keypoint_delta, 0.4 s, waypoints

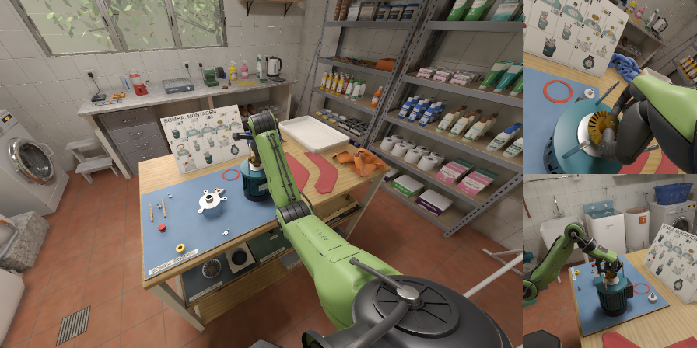R -19 427 594, 0 100 0, -7 0 100, 10, tips 17 29 106, 18 64 108, 7 45 63, -10 43 55. Base. Head -27 41. Camera 640, 0 65 76, 100 0 0

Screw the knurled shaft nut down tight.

R501501500500500496500500505t494498500i507504500m500500504r500499502 B500500500 E498501
